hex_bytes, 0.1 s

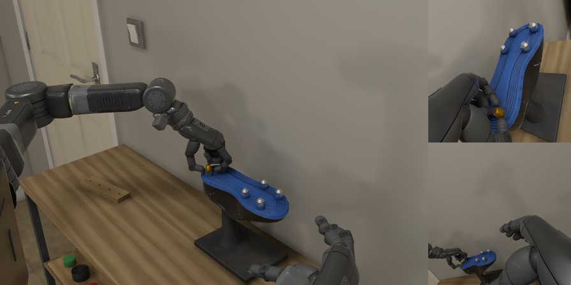R 82 429 561, -44 22 87, 84 -25 48, 96, tips 15 -12 123, 21 106 124, 4 106 125, -13 107 122, -28 104 102. L -43 582 1065, 1 100 -1, -99 1 11, 11, tips 17 -28 106, 18 -65 108, 6 -43 74, -10 -41 63, -22 -39 57. Base. Camera 785, -2 43 90, 100 6 0

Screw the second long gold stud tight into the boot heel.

800800800800800800000800800800800800800800800800800800800800800800800800800800800800F008007CD800800833800800800800800800800800800800800800800
